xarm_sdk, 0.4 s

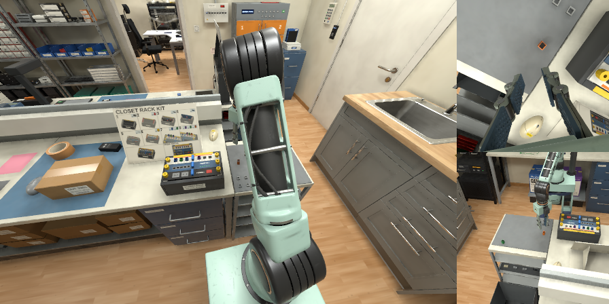R 569 -53 156, 0 0 -100, -66 75 0, 34. Base. Camera -1 119 676, 67 -14 -72, -21 -98 0
arm.set_servo_cartesian([569.2, -53.2, 156.1, 179.8, 0.0, -138.7])
arm.set_gripper_position(209)
base.move(0.0, 0.0, 0.0)

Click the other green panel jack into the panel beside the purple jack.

arm.set_servo_cartesian([594.6, -163.6, 136.8, 180.3, 0.1, -166.8])
base.move(-0.1, 0.0, 0.0)
